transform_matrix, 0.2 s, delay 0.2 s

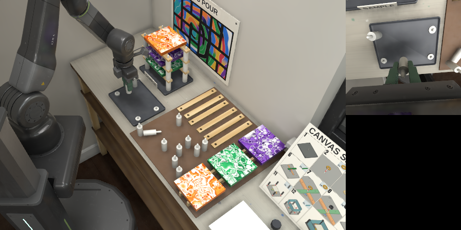R 337 -280 909, 0 0 -100, -81 -58 0, 20. Base. Camera -627 -461 1919, 63 0 -78, 0 -100 0
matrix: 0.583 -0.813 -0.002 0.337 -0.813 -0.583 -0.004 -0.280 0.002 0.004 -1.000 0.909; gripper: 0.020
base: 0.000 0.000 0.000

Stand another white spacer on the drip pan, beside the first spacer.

matrix: 0.583 -0.812 0.003 0.383 -0.812 -0.583 0.001 -0.224 0.001 -0.002 -1.000 0.901; gripper: 0.000
